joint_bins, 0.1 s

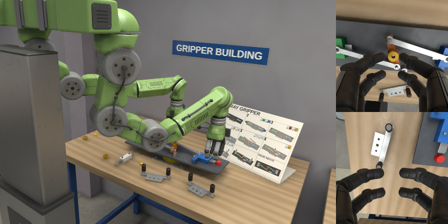R joints 30 -12 60 70 107 162 69, 429 -401 1009, 0 1 -100, 99 14 0, 22, tips 19 -19 131, 18 19 130, -18 19 130, -18 -20 130. L joints -34 37 40 15 142 114 -90, 565 -124 994, 0 1 -100, 7 -100 -1, 22, tips 19 19 147, 18 -19 147, -18 -19 147, -18 19 146. Torso joints 817. Base. Camera -524 -773 1534, 80 51 -32, 55 -84 4

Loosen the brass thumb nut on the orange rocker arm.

128 128 128 128 128 128 128 45 128 128 128 128 128 128 128 128 128 128 128 128 128 129 126 128 128 126 127 44 128 128 128 128 128 128 128 128 128 128 128 128 128 128 128 128
